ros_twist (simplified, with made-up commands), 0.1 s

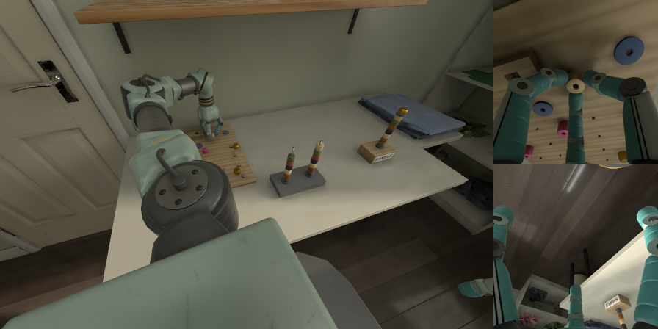R 450 -34 227, 0 0 -100, 0 100 0, 142, tips 0 -82 147, 71 41 147, -71 41 147. L 174 783 30, 0 0 -100, 99 15 0, 21, tips 0 18 147, 16 -10 147, -16 -10 146. Base. Head 67 46. Camera 55 78 551, 27 64 -72, 92 -38 0

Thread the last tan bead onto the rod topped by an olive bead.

right_twist: {linear: {x: 0.000, y: 0.000, z: 0.000}, angular: {x: 0.00, y: 0.00, z: 0.00}}
right_gripper: {position: 0.142}
right_thumb: {thumb_x: 0.000, thumb_y: 0.000, thumb_z: 0.000}
right_index: {index_x: 0.000, index_y: 0.000, index_z: 0.000}
right_middle: {middle_x: 0.000, middle_y: 0.000, middle_z: 0.000}
left_twist: {linear: {x: 0.000, y: 0.000, z: 0.000}, angular: {x: 0.00, y: 0.00, z: 0.00}}
left_gripper: {position: 0.005}
left_thumb: {thumb_x: 0.000, thumb_y: 0.000, thumb_z: 0.000}
left_index: {index_x: 0.000, index_y: 0.000, index_z: 0.000}
left_middle: {middle_x: 0.000, middle_y: 0.000, middle_z: 0.000}
cmd_vel: {linear: {x: 0.000, y: 0.000}, angular: {z: 0.00}}
head: {pan: 0.00, tilt: 0.00}
